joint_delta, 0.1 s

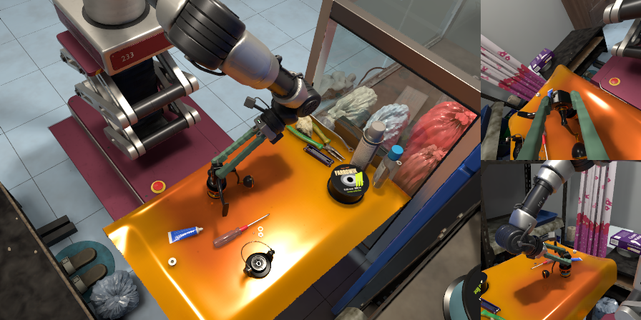R joints 5 85 43 93 96 -100 31, 469 -5 111, -13 -84 -53, -82 39 -41, 41. Torso joints 27. Camera 898 -342 909, -42 40 -82, 64 77 4

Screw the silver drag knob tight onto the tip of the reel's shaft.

R489459481521530519510491
